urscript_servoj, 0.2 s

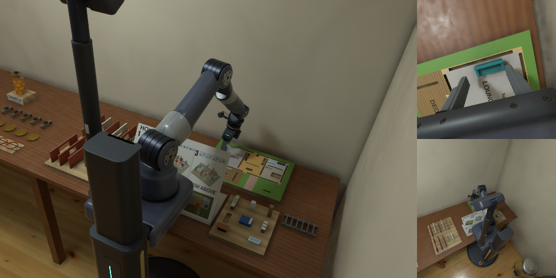R joints 11 67 66 16 50 -112, 599 -57 51, 0 21 -98, 100 1 0, 66. Torso joints 591. Base. Camera -732 -497 1062, 76 30 -57, 42 -90 8
servoj([0.1922, 1.1690, 1.1570, 0.2728, 0.8730, -1.9601])
rq_move(101)
set_torso([0.591])
set_base([0.000, 0.000, 0.0000])

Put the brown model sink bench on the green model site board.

servoj([0.2608, 1.0916, 1.2666, 0.2716, 0.8565, -2.0324])
rq_move(48)
set_base([0.000, 0.000, -0.0002])
